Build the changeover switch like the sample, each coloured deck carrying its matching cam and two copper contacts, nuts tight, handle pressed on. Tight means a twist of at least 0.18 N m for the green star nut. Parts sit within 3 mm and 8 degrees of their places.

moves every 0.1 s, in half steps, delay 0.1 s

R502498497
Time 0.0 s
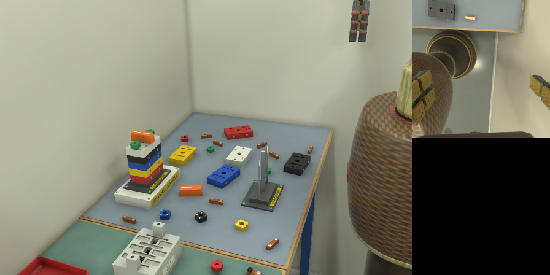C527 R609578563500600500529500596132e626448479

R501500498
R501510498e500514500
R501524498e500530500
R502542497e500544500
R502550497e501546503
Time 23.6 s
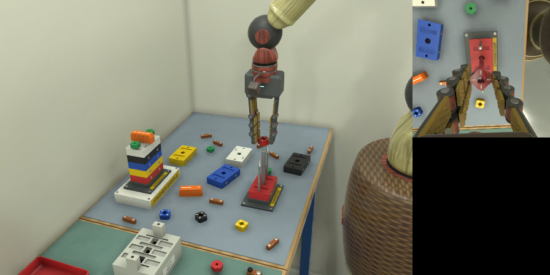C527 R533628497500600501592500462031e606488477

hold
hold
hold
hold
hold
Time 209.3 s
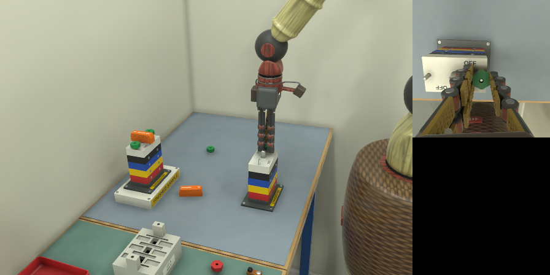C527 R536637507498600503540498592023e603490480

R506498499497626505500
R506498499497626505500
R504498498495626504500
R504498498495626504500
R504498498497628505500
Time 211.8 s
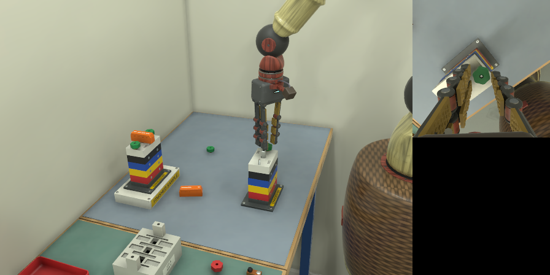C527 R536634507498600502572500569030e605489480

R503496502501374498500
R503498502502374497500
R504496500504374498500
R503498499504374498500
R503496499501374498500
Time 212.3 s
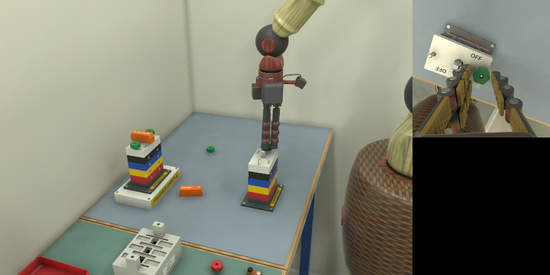C527 R537634507498600503472497596030e606489479

R502498501502374497500
R502498501502374497500
R502498501502374497500
R502496501502374497500
R503496502502374497500
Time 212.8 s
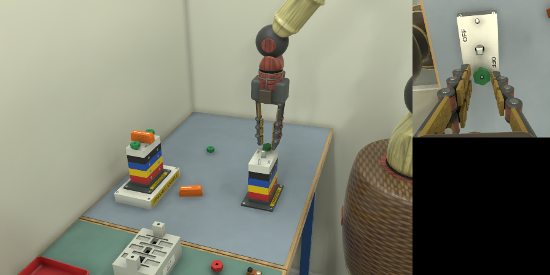C527 R536634507498600502402498520030e605489480

R503496499501374498500
R503500499501382498500
R502510501503422499500
R503520502501466498488
R503516499500492500500
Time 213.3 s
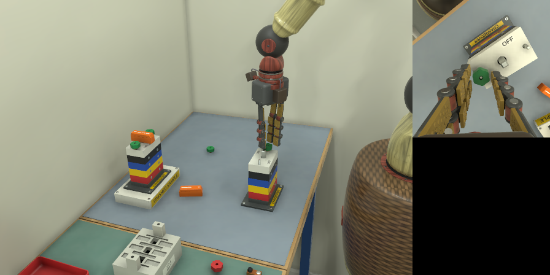C527 R537636507498600503423500437030e603489480

R502506501499496502500
hold
hold
hold
R502496501497548498500
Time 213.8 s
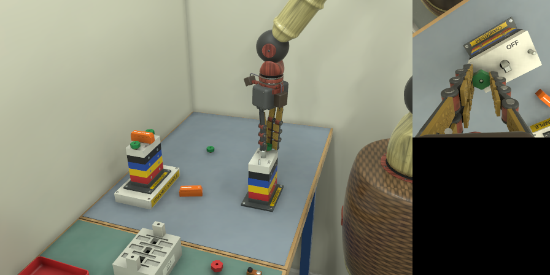C527 R537637507498600502424500435023e603489481

R502496501495596497493
R502496501495624497500
R503496499497622501500
R504496500499596502504
R504496500500564500500
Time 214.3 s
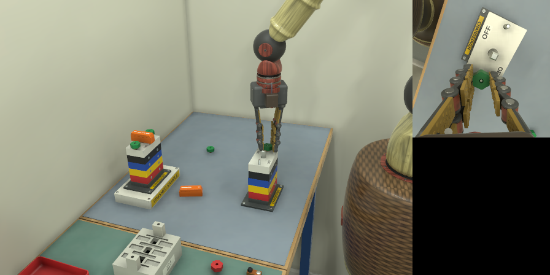C527 R536637507500600500401500511023e602490481

R504496500500546500500
R504496500500542500500
R504496500500542500500
R504496500500546500500
R504496500500574500500
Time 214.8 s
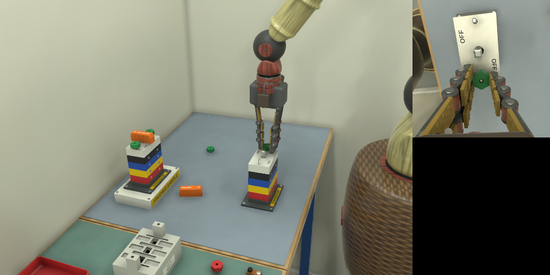C527 R536637507500600500413500550023e602490481

R504496500500604500500
R504496500499622502500
R504496500499626502500
R506496499500628500500
R506496499500628500500
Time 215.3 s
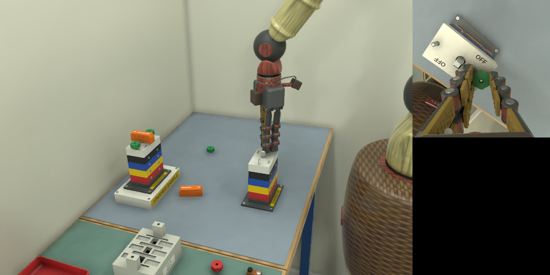C527 R536637507499600500488500599023e602490481

R506496499500626500500
R506496499500626500500
R506496499499626502500
R506498499499628502500
R504498498499628502500
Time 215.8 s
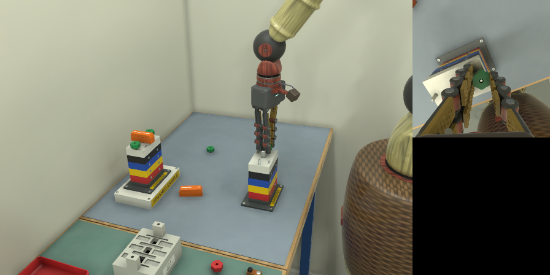C527 R536638507500600501582500557023e602490481

R504498498498622499500
R504498498497594501500
R504498498499564502500
R504498498500546500500
R504498498500542500500
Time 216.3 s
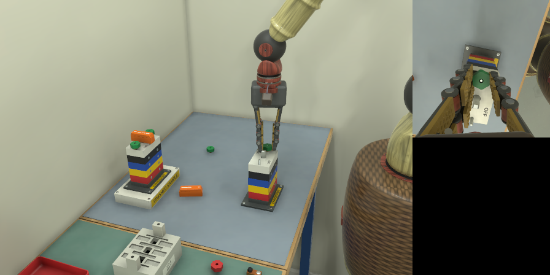C527 R536638507500600500598500479023e602490481

R503498499500490500500
hold
hold
hold
hold
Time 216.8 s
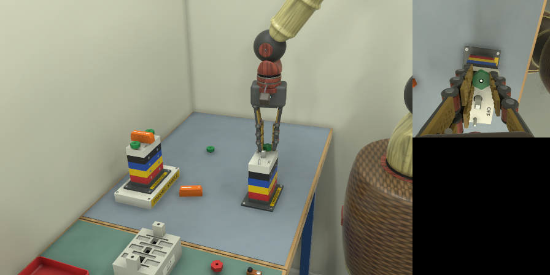C527 R536638507500600501598500479023e602490481

R503498499500512500490
R503498499500524500500
R503498499500532500500
R503498499500532500500
R503498499500532500500
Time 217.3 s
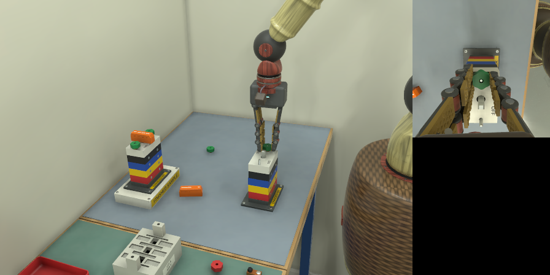C527 R536638507500600501592500462023e601490481

R503498499499530502500
R503498499499520502500
hold
hold
R503498499500516500500
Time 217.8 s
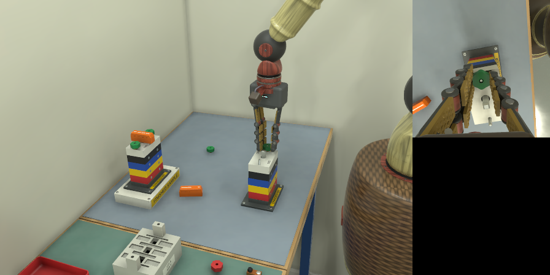C527 R536638507500600501586500449023e602490481

R503498499500528500500
R503498499500524500500
hold
hold
R502498501500502500510
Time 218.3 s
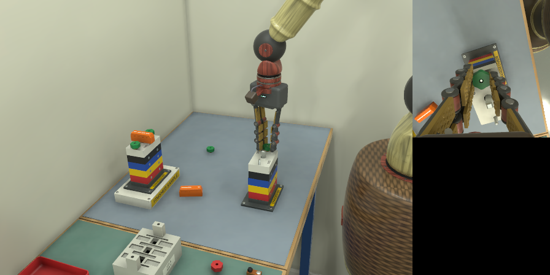C527 R536638507500600501579500439023e601490481

R502498501500502500508
hold
hold
hold
R503496499
R503496499
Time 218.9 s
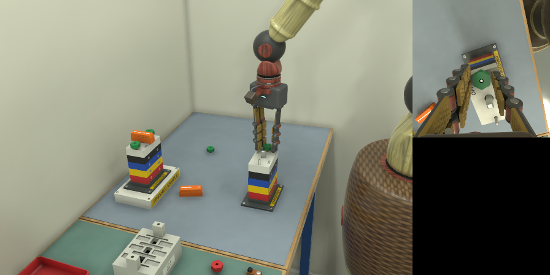C527 R536638507500600501579500438031e601490481

hold
hold
R500476504499500502505
R496456509499498502500
R483446530500486500500
R470458550500470500500
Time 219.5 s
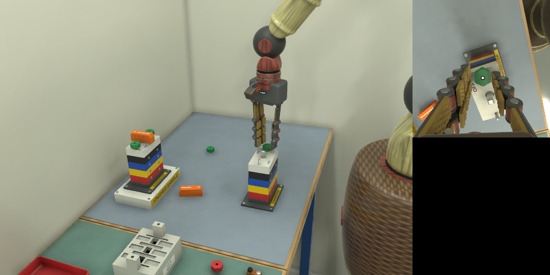C527 R536634508499600500579501439031e604489481

R448480576500444500500
R438502593500420500500
R439518594500404500500
R445524586500398500500
R453528577502398501500
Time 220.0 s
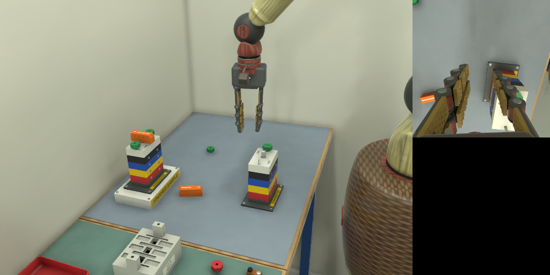C527 R522631528500600499600500495036e590494492

R456530572503398502500
R457532567502398501500
R456534569502396501500
R453538570502396501500
R453544572501398503500
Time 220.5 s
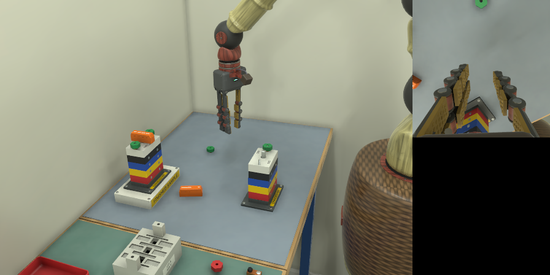C527 R511639544500600499574500568036e579501502

R450552575501398503500
R447560578502402501500
R452564571503420502500
R459562559503444502500
R477552535502472504500
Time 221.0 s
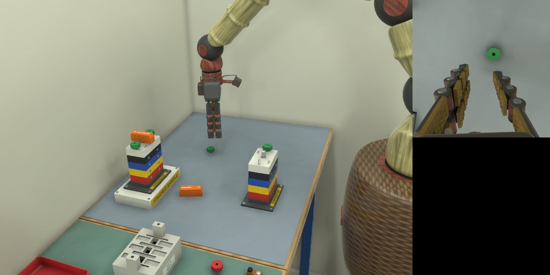C527 R497655564501600499495501600036e563520519

R490538515502490501500
R499518502
R501504498502500501500
hold
R502498497
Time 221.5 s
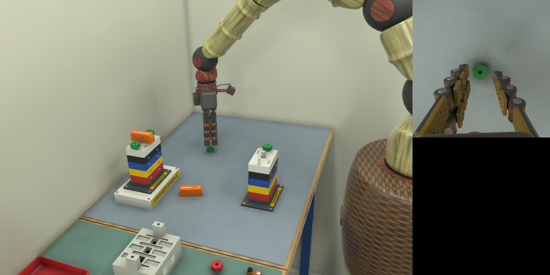C527 R494662568500600499487501599036e560524521

hold
hold
hold
R500494496
hold
R500496496
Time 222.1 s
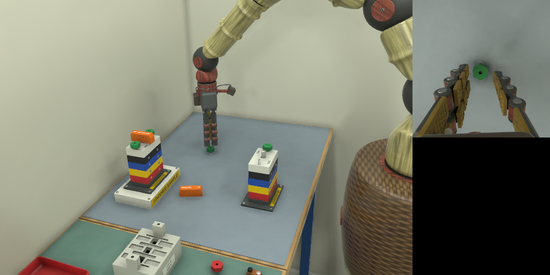C527 R494662568500600499487501599036e560524521

hold
hold
hold
R502510497
R502522497
R502530497
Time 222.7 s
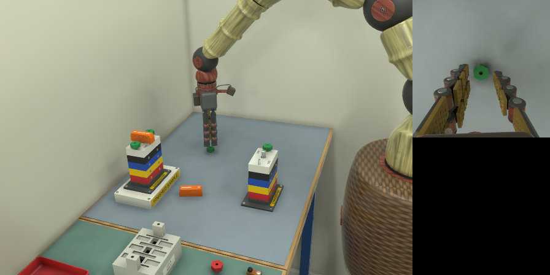C527 R494663568500600499487501599036e560525521

R499524497502500501483
R502518497
R502512497
R501506498
hold
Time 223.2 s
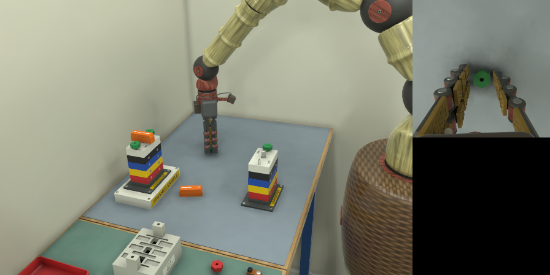C527 R494669567500600500487500599036e558528522

hold
hold
hold
hold
R504496498500500500493
